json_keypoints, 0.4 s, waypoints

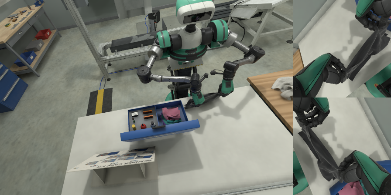R 443 -70 963, -34 -20 -92, 80 46 -39, 0, tips 15 39 123, 20 52 125, 4 50 124, -13 47 122, -28 49 109. L 403 125 965, -38 4 -92, -92 10 38, 0, tips 15 -44 122, 21 -57 125, 4 -55 124, -13 -52 121, -27 -54 109. Base. Camera 974 -364 1781, -62 -4 -78, 12 98 -14
{"right": {"points": [483.5, -46.5, 1073.2, 435.3, -74.7, 966.5, 451.2, -65.5, 958.7], "thumb": [15.3, 39.2, 123.1], "index": [20.1, 52.0, 125.1], "middle": [4.0, 50.3, 123.7], "ring": [-12.8, 47.0, 121.9], "little": [-27.8, 49.1, 109.5]}, "left": {"points": [448.6, 120.6, 1076.2, 393.6, 126.2, 969.2, 412.0, 124.2, 961.5], "thumb": [15.4, -43.5, 122.4], "index": [21.1, -56.6, 125.0], "middle": [4.0, -55.3, 124.2], "ring": [-12.5, -51.7, 121.4], "little": [-27.2, -53.6, 109.1]}, "base": [0.0, 0.0, 0.000]}

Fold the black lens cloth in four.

{"right": {"points": [517.6, -38.1, 1059.9, 466.5, -69.0, 955.4, 482.2, -60.0, 946.9], "thumb": [16.6, 49.6, 119.4], "index": [20.3, 44.8, 122.6], "middle": [4.3, 49.8, 123.7]}, "left": {"points": [483.0, 126.0, 1062.8, 424.5, 131.8, 957.6, 442.9, 129.8, 949.3], "thumb": [16.5, -51.2, 119.3], "index": [20.5, -49.3, 122.4], "middle": [4.2, -54.1, 123.7], "ring": [-12.5, -52.3, 121.4], "little": [-27.2, -54.3, 109.1]}, "base": [0.1, 0.0, 0.000]}
